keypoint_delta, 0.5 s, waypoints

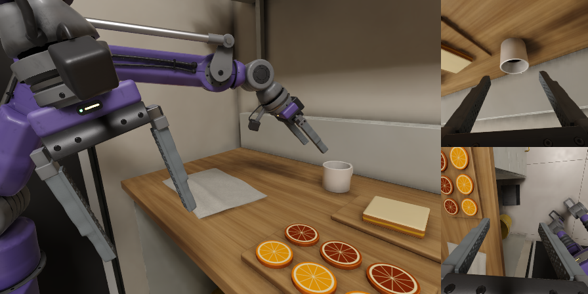R -85 134 224, 23 97 13, -84 26 -48, 80. L 234 170 619, 63 77 12, -18 0 98, 80. Camera 310, -2 25 97, 100 7 0

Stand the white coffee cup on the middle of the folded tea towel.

R498495467499500498499499498 L518531503500500504502500495
